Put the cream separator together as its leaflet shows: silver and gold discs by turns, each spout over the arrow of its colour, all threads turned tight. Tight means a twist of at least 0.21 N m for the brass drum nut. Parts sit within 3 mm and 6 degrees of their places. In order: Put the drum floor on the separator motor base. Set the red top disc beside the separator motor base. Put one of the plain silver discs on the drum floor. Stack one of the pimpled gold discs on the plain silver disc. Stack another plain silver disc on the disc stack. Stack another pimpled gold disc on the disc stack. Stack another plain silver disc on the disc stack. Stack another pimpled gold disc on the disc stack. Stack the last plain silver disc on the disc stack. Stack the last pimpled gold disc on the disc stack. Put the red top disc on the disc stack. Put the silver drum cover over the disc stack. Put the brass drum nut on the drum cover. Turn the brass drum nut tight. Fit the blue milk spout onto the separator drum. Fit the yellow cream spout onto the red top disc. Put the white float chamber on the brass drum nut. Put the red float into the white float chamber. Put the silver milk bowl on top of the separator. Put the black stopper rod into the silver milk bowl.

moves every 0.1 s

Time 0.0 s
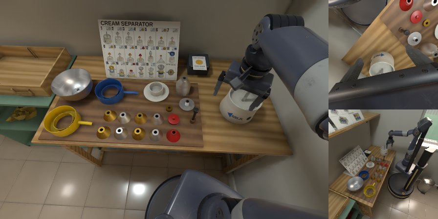C558 R558603324501600500413500550110e549523243 E530558

hold
B501502504
B502507516
R500500500 B504515531
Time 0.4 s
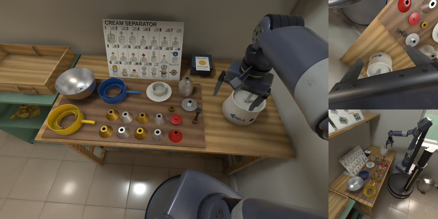C558 R556603325501600500413500549110e549523244 E530558

B505522545
B506528557
B507531564
B508534570
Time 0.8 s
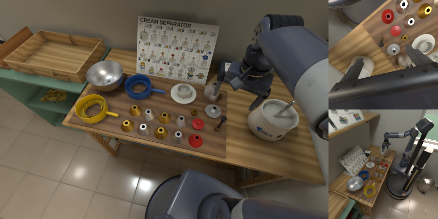C558 R556603328501600500413500548110e551523246 E530558

B508534571
B507534570
B506531563
B506526555
